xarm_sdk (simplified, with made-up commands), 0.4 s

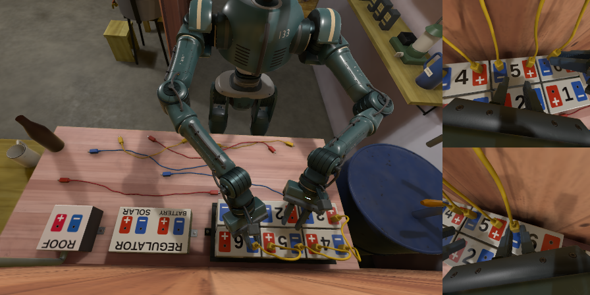R 715 -28 215, 56 32 -77, 50 -87 0, 16. L 664 90 223, 61 -22 -77, -34 -94 -1, 31. Base. Camera 767 -153 836, -49 4 -87, -2 100 6
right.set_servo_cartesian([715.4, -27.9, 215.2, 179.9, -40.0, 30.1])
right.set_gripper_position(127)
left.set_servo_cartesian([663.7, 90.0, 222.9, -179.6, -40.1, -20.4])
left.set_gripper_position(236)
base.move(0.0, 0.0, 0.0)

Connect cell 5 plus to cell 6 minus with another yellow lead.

right.set_servo_cartesian([714.8, -26.5, 211.4, 179.9, -40.1, 30.0])
right.set_gripper_position(0)
left.set_servo_cartesian([660.0, 94.9, 221.6, -179.6, -39.9, -20.4])
